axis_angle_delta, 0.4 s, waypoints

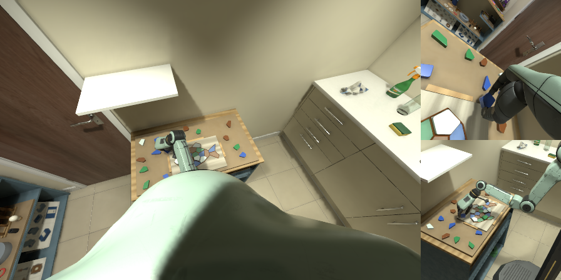R 587 205 92, 22 -5 -98, 25 97 1, 23, tips 20 27 149, 20 84 150, 8 53 76, -14 51 68. Base. Camera 98 -12 936, 52 -9 -85, -17 -99 0

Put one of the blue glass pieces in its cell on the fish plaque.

position: -2.1 -7.4 -0.1; rotation: -0.02 0.02 1.00 30.1; gripper: 0.7; thumb: 0.0 0.7 -0.1; index: 0.1 -0.7 -0.2; middle: 0.0 -0.1 0.1; ring: 0.0 0.0 0.0
base: 0.0 0.0 0.0
